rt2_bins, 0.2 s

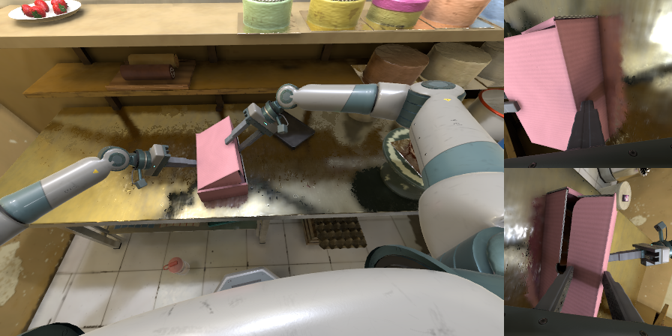R 613 -46 140, 1 72 -69, 1 69 72, 55. L 611 128 68, 25 -74 -62, 1 65 -76, 0. Base. Head -12 54. Camera 127 -15 662, 57 -12 -81, -20 -98 0

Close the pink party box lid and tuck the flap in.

0 128 128 124 117 128 128 147 128 128 128 128 128 128 254 128 128 128 128 128
